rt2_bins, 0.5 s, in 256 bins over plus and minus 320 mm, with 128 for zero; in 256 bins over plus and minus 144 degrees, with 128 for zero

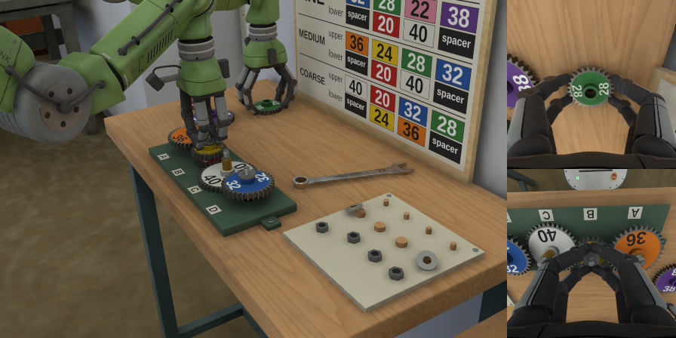R 416 -36 65, 0 0 -100, 0 100 0, 0, tips 19 -7 146, 18 5 147, -18 6 146, -18 -7 146. L 648 160 14, 0 0 -100, 100 -10 0, 57, tips 19 35 146, 18 -38 146, -18 -38 146, -18 35 146. Base. Camera 92 -864 466, 39 79 -47, 88 -47 -7

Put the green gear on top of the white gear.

0 128 128 133 128 128 128 216 128 121 129 128 138 130 128 137 130 128 119 130 128 128 128 128 128 128 170 128 128 128 128 128 128 128 128 128 128 128 128 128 128 128
